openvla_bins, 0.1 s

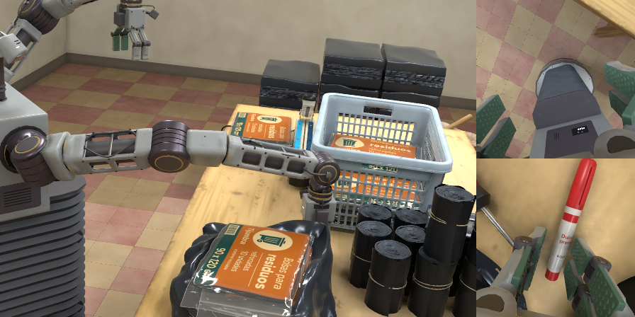R 204 239 1823, -7 92 38, 99 2 14, 35. L -327 -314 2028, -8 92 38, 60 35 -72, 112. Camera 1713, 8 -92 -38

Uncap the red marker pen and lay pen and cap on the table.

128 128 128 128 128 128 0 128 128 128 128 128 128 255
